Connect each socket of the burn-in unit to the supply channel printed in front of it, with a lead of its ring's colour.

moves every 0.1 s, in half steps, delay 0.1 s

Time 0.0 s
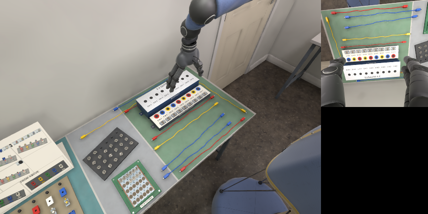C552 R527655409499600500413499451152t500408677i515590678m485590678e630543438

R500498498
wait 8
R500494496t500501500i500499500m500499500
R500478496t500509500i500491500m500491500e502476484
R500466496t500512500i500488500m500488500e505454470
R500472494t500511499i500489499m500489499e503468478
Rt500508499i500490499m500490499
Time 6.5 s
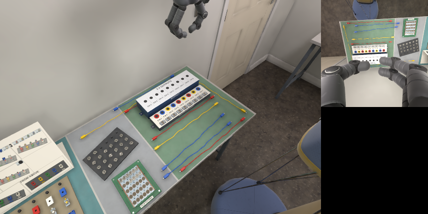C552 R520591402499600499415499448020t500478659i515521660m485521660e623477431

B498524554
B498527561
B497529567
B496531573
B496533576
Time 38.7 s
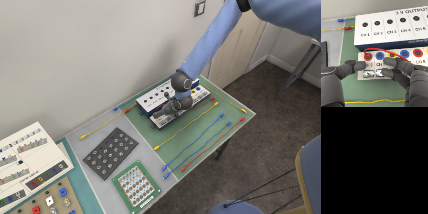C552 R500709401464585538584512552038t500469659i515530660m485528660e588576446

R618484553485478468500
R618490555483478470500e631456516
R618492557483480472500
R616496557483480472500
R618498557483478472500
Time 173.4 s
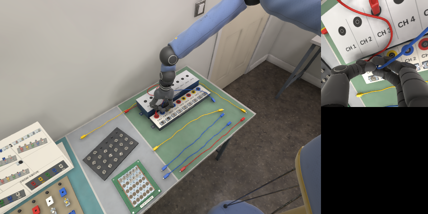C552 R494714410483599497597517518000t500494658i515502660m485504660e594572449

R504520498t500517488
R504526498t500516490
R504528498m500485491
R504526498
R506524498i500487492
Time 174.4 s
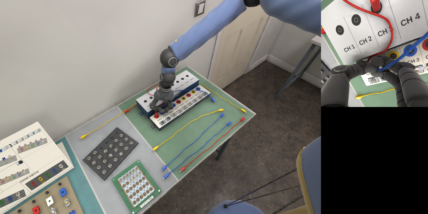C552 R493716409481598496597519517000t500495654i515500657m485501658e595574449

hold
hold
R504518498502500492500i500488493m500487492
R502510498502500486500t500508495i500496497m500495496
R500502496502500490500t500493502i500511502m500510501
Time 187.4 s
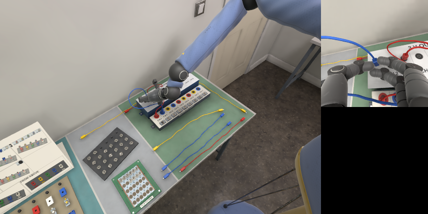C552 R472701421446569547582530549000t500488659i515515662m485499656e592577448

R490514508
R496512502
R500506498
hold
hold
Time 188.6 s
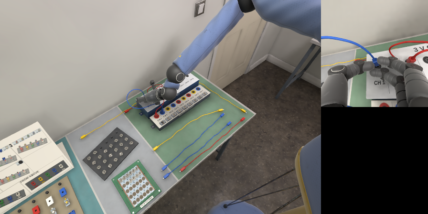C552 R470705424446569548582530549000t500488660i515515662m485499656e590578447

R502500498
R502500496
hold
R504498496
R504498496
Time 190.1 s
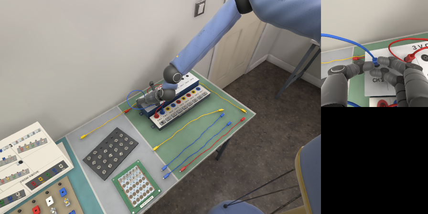C552 R471707423449572548583525550000t500488660i515515662m485499656e587579446

hold
hold
R502500496
R502504496
R502504498500500498500
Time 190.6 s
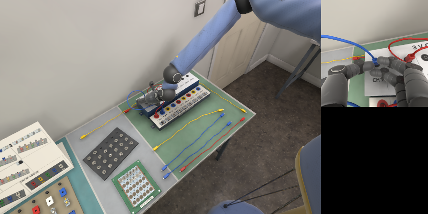C552 R471707423450572548583525549000t500488660i515515662m485499656e587579446

R502504498
hold
R502504498
hold
R502504498500500500500
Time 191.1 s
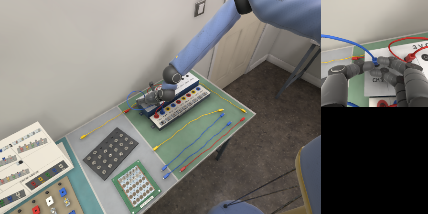C552 R470707423450572548583525549000t500488660i515515662m485499656e587580446

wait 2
R502506498
R502508498
R502510496
R502512496
R502512498494500494500
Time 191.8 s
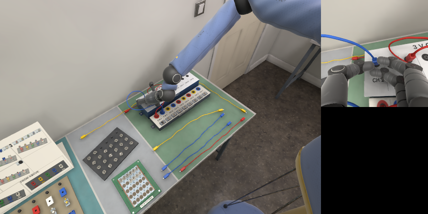C552 R470708423450572548583525549000t500488660i515515662m485499656e586580446

R500510498490500488500
R500508498488500486500t500522483i500476487
R502506498488500488500
R502504498492500492500
hold
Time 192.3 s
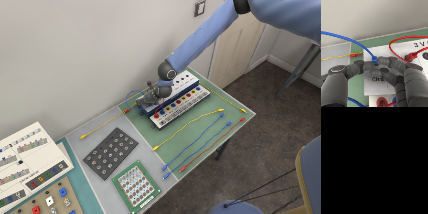C552 R471709423456580542585522548000t500488660i515515662m485498656e585579445

hold
hold
hold
hold
R502500498t500512493i500486494m500496497
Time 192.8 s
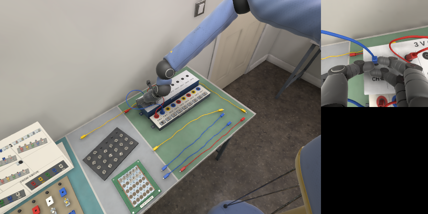C552 R471709423458581541586521547000t500488660i515515662m485498656e584579445

R502498498t500499500i500499500m500499500
Rt500498500i500501500m500502500
R502494498498502498500t500497500i500503500m500503500
R498488500486506490500t500496500i500505500m500505500
R496482504473512481500t500493499i500508499m500514501
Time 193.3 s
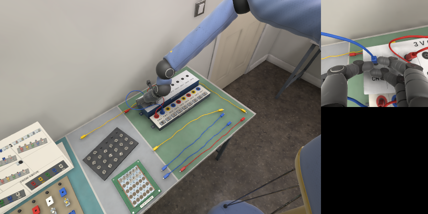C552 R471709423459582540586521547000t500486660i515516662m485499656e584579445

R496480506469514475500i500504499m500516503
R496480504469514475500i500500498
R496478506467514475500i500497499m500508503
R496478506467514473500i500497499
R496478506467516473500
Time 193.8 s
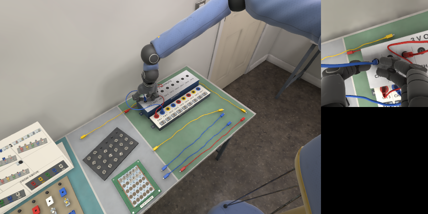C552 R470706424480596519594513532016t500479659i515520661m485516659e579575444

R496480504469514475500
R496484500482508485500t500501500m500501500
hold
hold
R502496498500500500500
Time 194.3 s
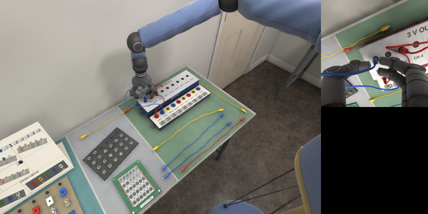C552 R469702425497600499598503521016t500480659i515519660m485518660e571575441

hold
hold
R498498498t500505500i500494500m500495500
R496498496500500502500
Rt500505500m500495500
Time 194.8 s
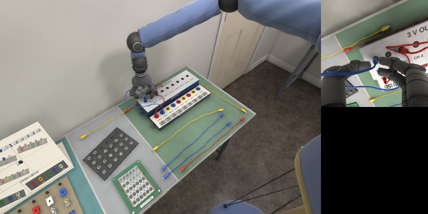C552 R469702425497600499598503521014t500481659i515518660m485518660e571575441

R502496498t500504500i500494500m500495500
Rt500504500i500494500m500495500
R502498498t500504500i500494500m500495500
Rt500504499i500494499m500495500
Rt500504499i500494499m500495500
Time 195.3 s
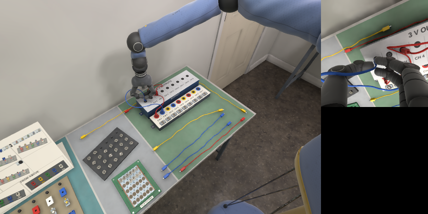C552 R469702425496600499598504521000t500488659i515509661m485510660e571575441

Rt500504500m500495500
R502498498t500504500i500497500m500495500
Rt500505500m500497500
R502500498t500502498i500498498m500498498
R502504498t500508494i500492495m500492495
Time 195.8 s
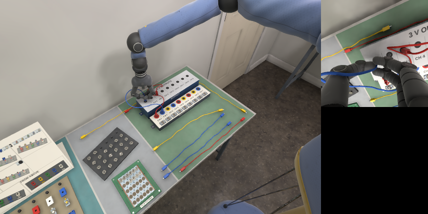C552 R469703425497600499598504521000t500492660i515505661m485505661e571575441

R502508498t500515488i500486491m500486491
R502510498t500520485i500482489m500483489
R504516498
R504520498t500517488
R506524498t500516490
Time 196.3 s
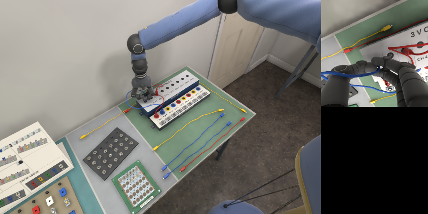C552 R468705425496600499598504521000t500495655i515501658m485502658e570576441

R506528498t500516491
R506528500
Ri500486492
hold
hold
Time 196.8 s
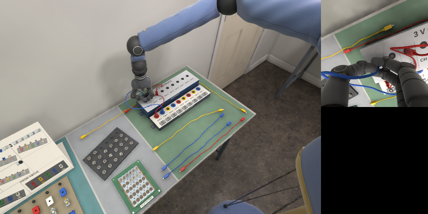C552 R467706424496600500598504521000t500495654i515501657m485501658e569577440

hold
R508516500t500513493i500489494m500489494
R506510500t500501499i500501498m500501498e494498498
R504504498t500487504i500515502m500515502e494500498
R502496498t500482505i500519503m500516502e500502500
R502494498m500517504
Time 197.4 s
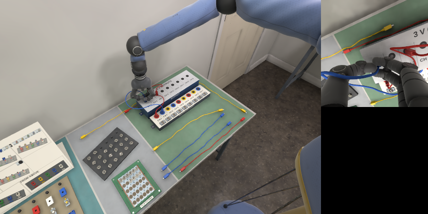C552 R468706424497600499598503521000t500492654i515506657m485506656e569576440

R504492498i500514503m500514503
R508488498i500511503m500511503
R510484498i500506501m500504501
R510480500i500500501m500499500
R510482500502498502500i500498500
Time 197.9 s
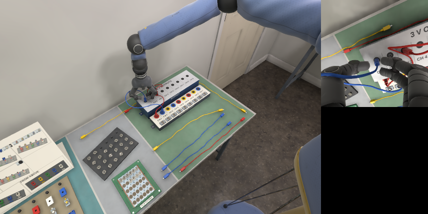C552 R469704425497600499598504521024t500477659i515524661m485524661e570575441

R508490496514494510500i500497500
R508496492527490519500t500501500
R508500490531486525500
R508500490533486525500
R510502492533486525500
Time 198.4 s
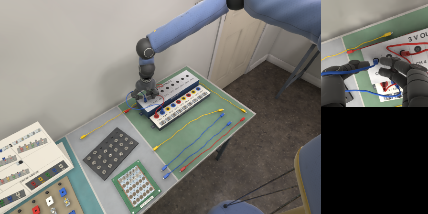C552 R470703424482597517594512531021t500478659i515521661m485522660e578574444

R508502490533486525500
R508502492533488525500
R510498490529488525500
R516478484518492515500
R523452477506498508500e524480509
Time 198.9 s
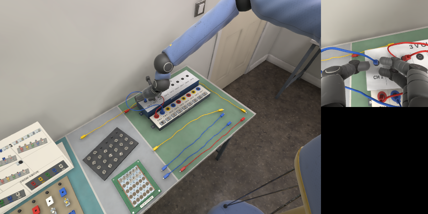C552 R472703423459582540586521546021t500478659i515521661m485521660e586577446

R533434465492506506500e534474511
R545430453480514509500e550478513
R554444444464530515500e564480516
R556460442449542520500
R554472440441548520500
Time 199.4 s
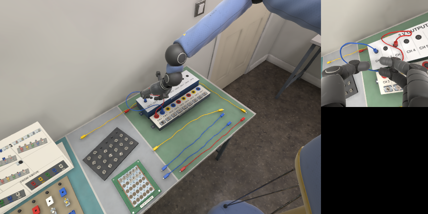C552 R483687411455584531589538526021t500478659i515521661m485521660e598571450

R554480440438550516500
R554488438438550512500
R552492438436550508500
R552498436436552504500
R550500439436552500500
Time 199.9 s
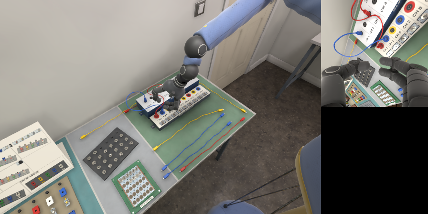C552 R497684395453588504580544459021t500478659i515521661m485521660e619568452

R546508439436550496500
R540516439436550492500
R530532439436550488500
R516546440440546484500
R492570438452536485500e456532497
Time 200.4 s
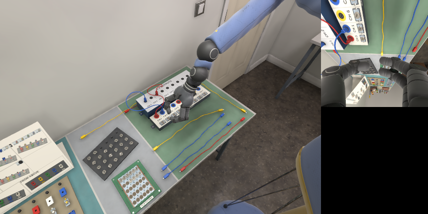C552 R507690378453585475548501412021t500478659i515521661m485521660e630567452

R470590441466526489500e428546496
R459592449482512493500e418554492
R457586459e416556486
R459572467
R465558475
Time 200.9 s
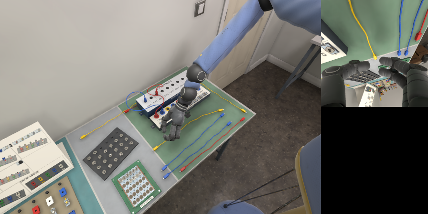C552 R498713364456582464533478408021t500478659i515521661m485521660e611580450

R475542481
R484528486
R492514492
hold
hold
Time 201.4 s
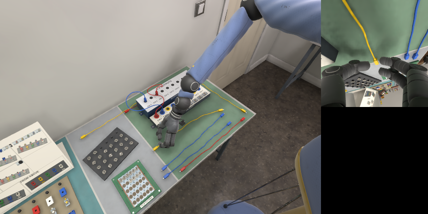C552 R492722361455582464533478408021t500478659i515521661m485521660e600588447

hold
R500498496
R498500494
R496502492
R496504492
R496504492
R496502492
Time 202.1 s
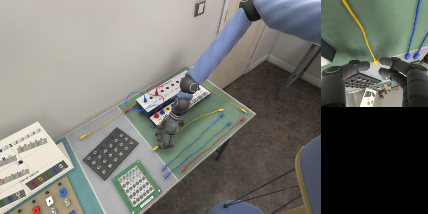C552 R491723360455582464533478408021t500478659i515521661m485521660e599589447

R496502492
R498502492
R498502494
R496502494500500502500
R496502494
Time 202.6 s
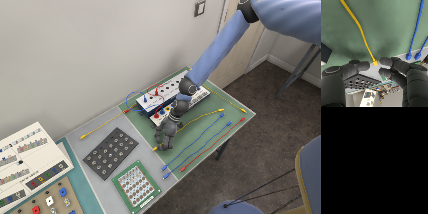C552 R490725358455582464533478408021t500478659i515521661m485521660e597590446

R496504494
R494504494
R494502492
R494502492
R494502494
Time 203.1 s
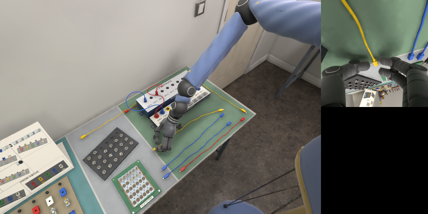C552 R488726357455582464534478408021t500478659i515521661m485521660e595592445

R494502494
R496502494
R496502494
R494502494
R494504494
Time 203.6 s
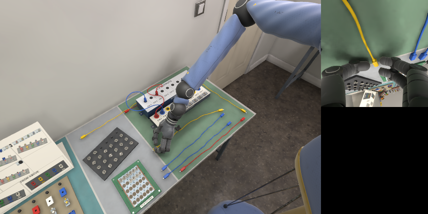C552 R486728356455582464534478408021t500478659i515521661m485521660e593593444

R494504494
R494502494
R502496498
hold
hold
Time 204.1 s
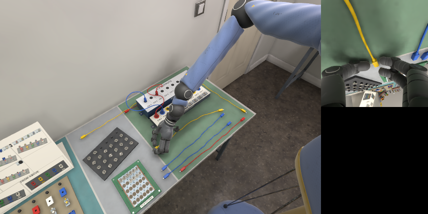C552 R485729355455582464533478408021t500478659i515521660m485521660e592594444

hold
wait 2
R500496498t500502500i500498500m500497500
R500494498t500502499i500497499m500497499
Rt500502500i500498500m500498500
Rt500503499i500497499m500497499
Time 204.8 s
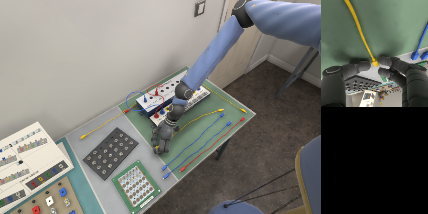C552 R485728355455582464534478408017t500479658i515519660m485519660e592594444

Rt500499500i500499500m500499500
Rt500500501i500501500
Rt500503500i500496500m500496500
Ri500495500
Rt500505500m500495500
Rt500504500i500495500m500495500
Ri500498500m500495500
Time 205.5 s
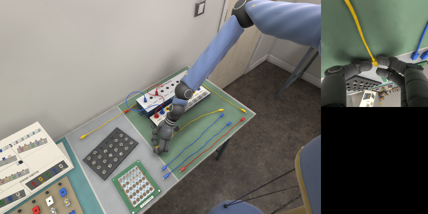C552 R485728355455582464533478408008t500484658i515514660m485514660e592594444

Rt500498500i500500499m500495500
Ri500500499m500495500
Rt500507496i500493497m500496498
Rt500516491i500487494m500491494
Rt500521487i500482490m500487491
